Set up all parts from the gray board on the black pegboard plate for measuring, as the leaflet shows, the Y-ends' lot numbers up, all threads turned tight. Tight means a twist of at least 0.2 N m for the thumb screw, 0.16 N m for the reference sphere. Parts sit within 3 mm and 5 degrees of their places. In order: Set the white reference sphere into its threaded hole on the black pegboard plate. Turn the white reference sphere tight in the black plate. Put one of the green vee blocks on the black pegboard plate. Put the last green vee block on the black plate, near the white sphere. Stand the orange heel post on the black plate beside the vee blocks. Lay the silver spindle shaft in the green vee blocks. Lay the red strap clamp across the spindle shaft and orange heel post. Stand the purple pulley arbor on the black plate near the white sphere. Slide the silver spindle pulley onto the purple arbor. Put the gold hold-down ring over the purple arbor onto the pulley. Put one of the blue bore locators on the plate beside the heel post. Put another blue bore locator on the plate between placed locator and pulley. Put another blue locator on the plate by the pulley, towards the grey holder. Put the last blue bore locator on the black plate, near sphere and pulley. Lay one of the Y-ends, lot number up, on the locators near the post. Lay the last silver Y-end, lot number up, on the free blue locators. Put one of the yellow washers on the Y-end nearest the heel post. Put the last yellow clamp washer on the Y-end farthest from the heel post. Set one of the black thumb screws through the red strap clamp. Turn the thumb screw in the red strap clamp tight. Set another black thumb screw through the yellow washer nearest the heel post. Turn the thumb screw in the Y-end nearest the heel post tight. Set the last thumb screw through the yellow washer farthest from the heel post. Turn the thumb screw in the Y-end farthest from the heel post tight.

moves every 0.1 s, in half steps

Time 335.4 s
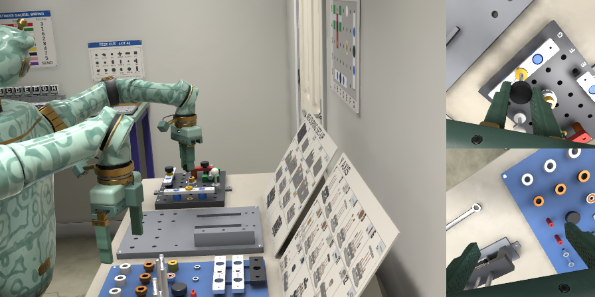C516 R442612487500600500532500595110e392563435 L464627648501600498447502585026e403572689

hold
hold
hold
L500502500
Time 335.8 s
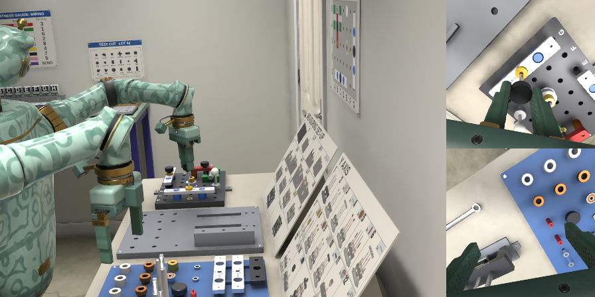C516 R442612487500600500532500595110e392563435 L464626648503600500447502585026e403573690

L498506499501500498500
L499506497
L500504496
L502502497
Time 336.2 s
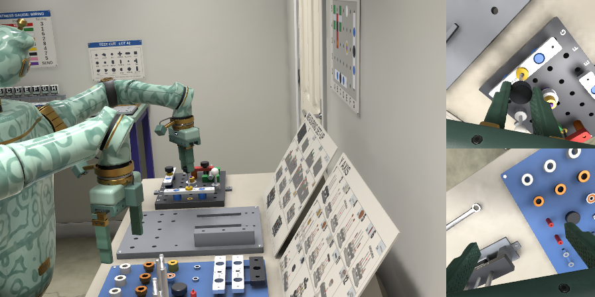C516 R442612487500600500532500595110e392563435 L464628647504600500447502585026e403573690

L502500501
L502500504
L500500504
L498500503
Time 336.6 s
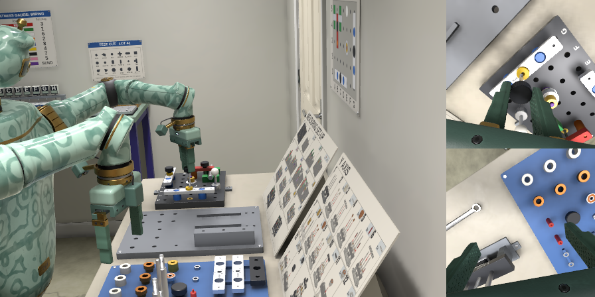C516 R442612487500600500532500595110e392563435 L464628647504600500447502585026e403573690

L497500505
L495500504
L495500501
L496500500
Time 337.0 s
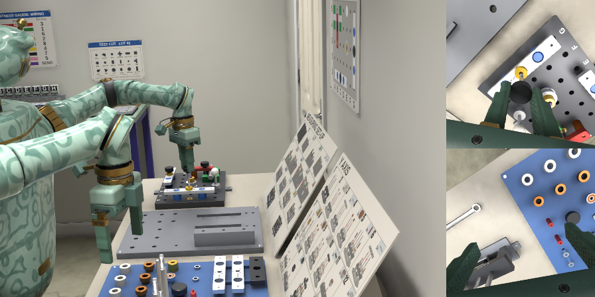C516 R442612487500600500532500595110e392563435 L464628648504600500447502585026e402573690

L497500498
L495500497
hold
L498498496
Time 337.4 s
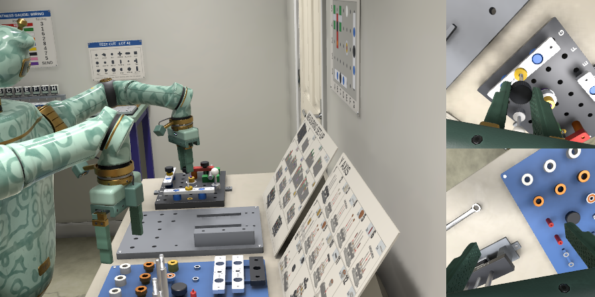C516 R442612487500600500532500595110e392563435 L463628648504600500448502585026e402573690

L500500496
L502500497
L502500497
L502502501
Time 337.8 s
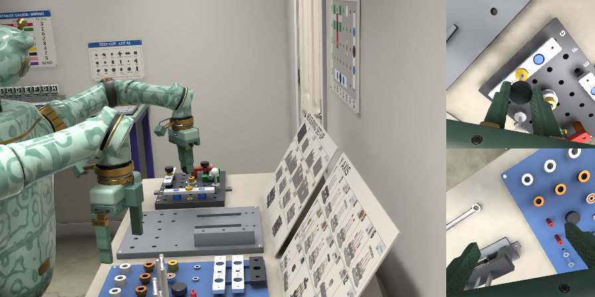C516 R442612487500600500532500595110e392563435 L463628647504600500447502585026e403573690

L501504503
L501506503
L499506502
hold
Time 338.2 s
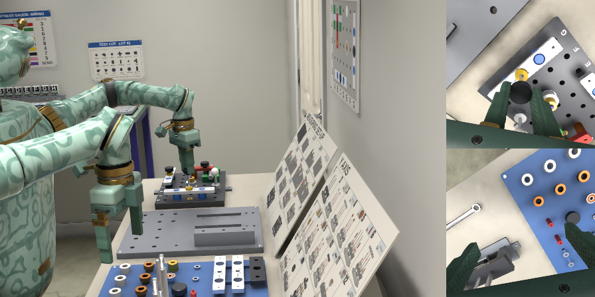C516 R442612487500600500532500595110e392563435 L464629647504600500447502585026e403574690

hold
hold
L500512500
L500526500
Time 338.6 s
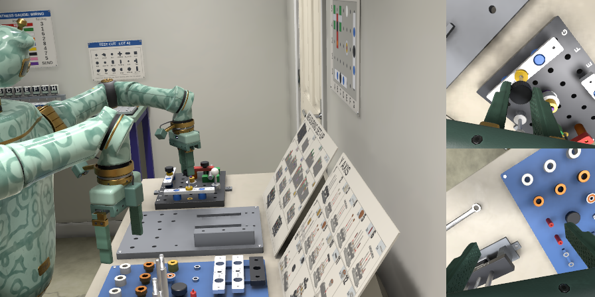C516 R442612487500600500532500595110e392563435 L464631647504600500447502585026e403574690

L500534500
L500532500
L498520499
L498508499
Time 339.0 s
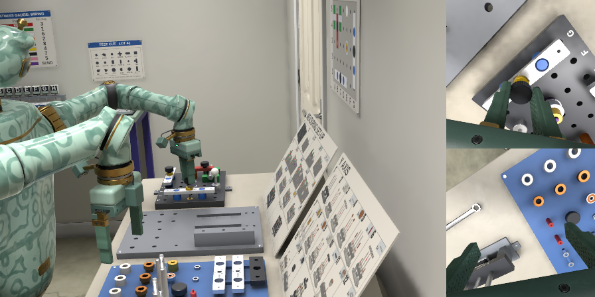C516 R442612487500600500532500595110e392563435 L464637647504600500448502585026e403575690

L499502502
hold
L499500502
L497500501
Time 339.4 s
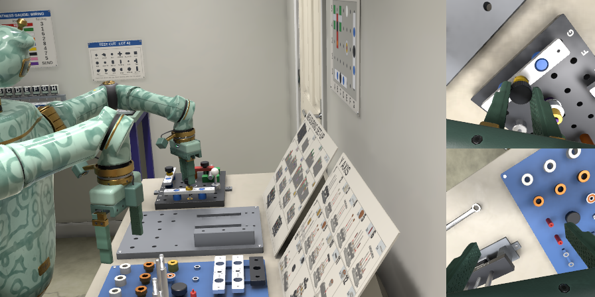C516 R442612487500600500532500595110e392563435 L464637648504600500447502585026e403576690

L498502499
L499504497
L500504500
L500502500
L500502500
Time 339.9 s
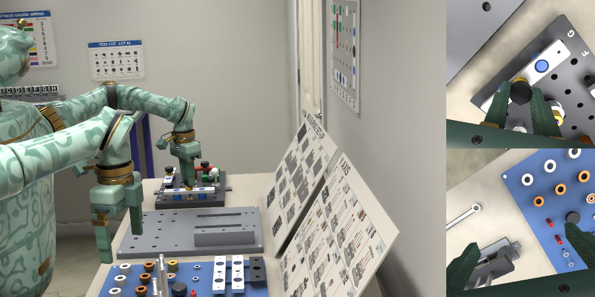C516 R442612487500600500532500595110e392563435 L464638648504600500448502585026e403576690

hold
hold
L500502500500516500500
L500502500500532500500
L500502500500538500500e502498501
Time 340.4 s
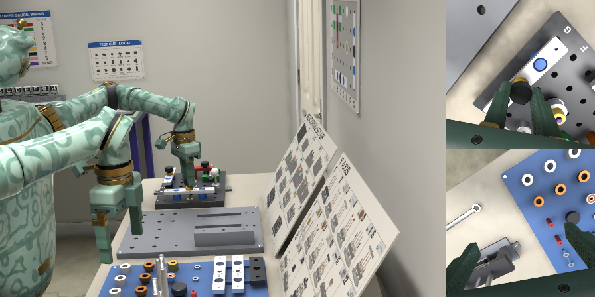C516 R442612487500600500532500595110e392563435 L464638648504600500457502590026e403576690

L500502500500540500500
L501502498498540499500
L501502498498540499500
L501502498500540500500
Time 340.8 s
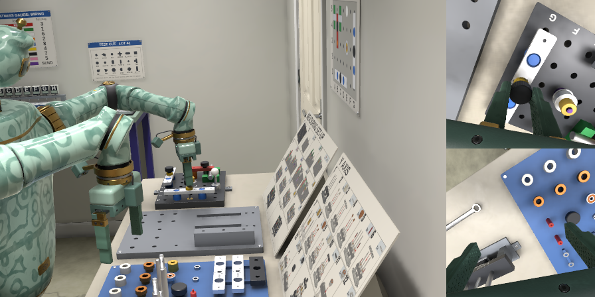C516 R442612487500600500532500595110e392563435 L464638647504600499484502599026e403576690

L501502498498540499500
L501502498498540499500
L501502498498540499500
L501502498498540499500
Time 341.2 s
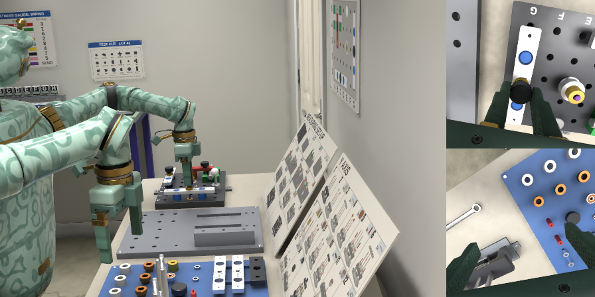C516 R442612487500600500532500595110e392563435 L464638647503600498510502600026e403577690

L501502498498540499500
L501502498498540499500
L501502498498540499500
L501502498498540499500
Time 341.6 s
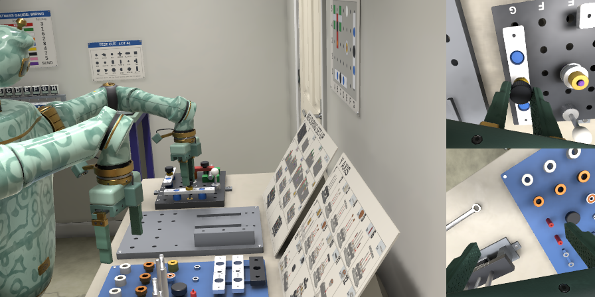C516 R442612487500600500532500595110e392563435 L464638647502600497541501591026e403577690

L501502498498540499500e502496501
L501502498498540499500
L501502498498540499500
L501502498498540499500
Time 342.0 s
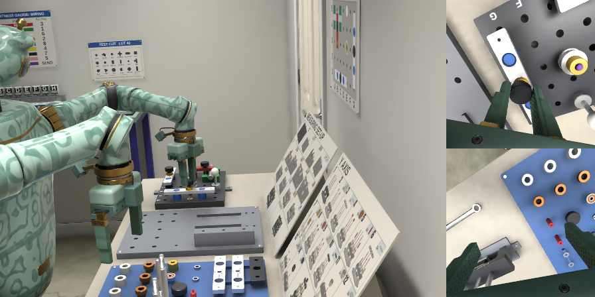C516 R442612487500600500532500595110e392563435 L464638647502600497563501578026e403577690

L501502498500538500500
L501502498500524500500
L501502498498510499513
hold
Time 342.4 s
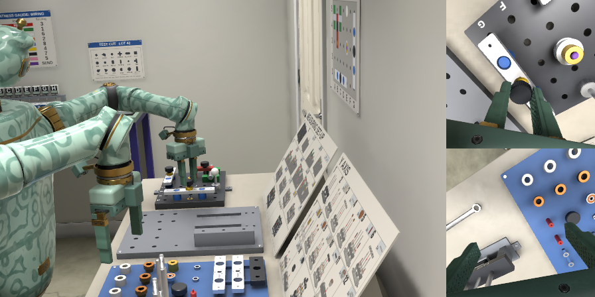C516 R442612487500600500532500595110e392563435 L464638647501600497578501563026e403577690

hold
hold
hold
hold
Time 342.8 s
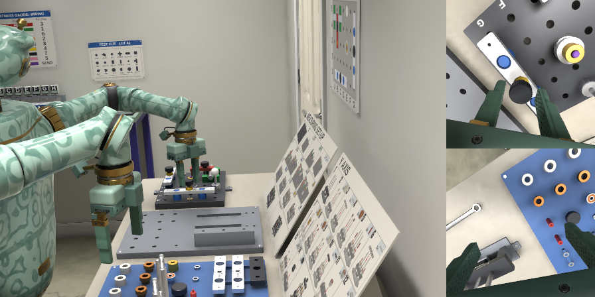C516 R442612487500600500532500595110e392563435 L464638647501600496578501562039e403577690

hold
L497498501506500501500
L497498501509500501500
L499498502506500501500
